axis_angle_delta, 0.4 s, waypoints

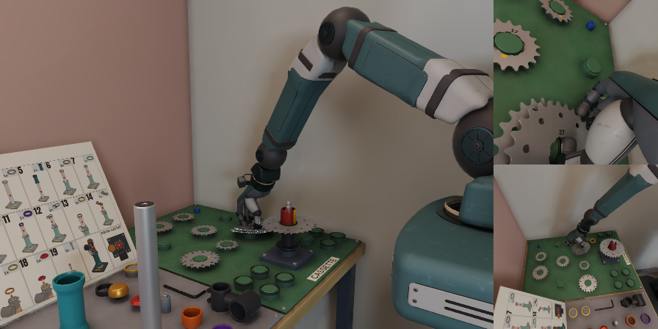R 636 -223 1, -13 10 -99, 89 -43 -17, 21, tips 17 22 106, 17 71 108, 6 44 70. Base. Camera 18 632 405, 58 -79 -20, -81 -59 -1

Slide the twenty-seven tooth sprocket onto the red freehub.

position: 0.1 0.0 0.6; rotation: -0.46 -0.89 0.01 2.3; gripper: 1.6; thumb: 0.1 0.2 0.0; index: 0.0 -0.3 -0.1; middle: 0.0 0.0 -0.3
base: 0.0 0.0 0.0
